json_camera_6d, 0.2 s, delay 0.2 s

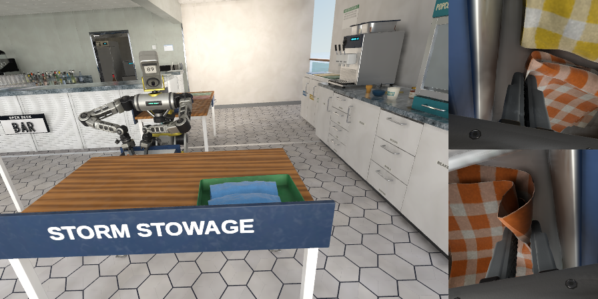R -666 53 1737, 25 90 36, 3 -37 93, 15. L -578 47 1742, -20 90 38, -3 38 -92, 2. Base. Camera 1377, -6 -93 -38
{"right": {"position": [-0.666, 0.053, 1.737], "rotation": [-0.969, 0.215, 0.123, 0.034, -0.375, 0.927], "gripper": 0.015}, "left": {"position": [-0.578, 0.047, 1.742], "rotation": [0.979, 0.200, 0.048, -0.032, 0.380, -0.924], "gripper": 0.002}, "base": [0.000, 0.000, 0.000]}

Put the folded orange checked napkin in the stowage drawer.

{"right": {"position": [-0.668, 0.042, 1.742], "rotation": [-0.968, 0.208, 0.142, 0.027, -0.474, 0.880], "gripper": 0.015}, "left": {"position": [-0.578, 0.047, 1.741], "rotation": [0.978, 0.201, 0.048, -0.032, 0.380, -0.924], "gripper": 0.000}, "base": [0.000, 0.000, 0.000]}
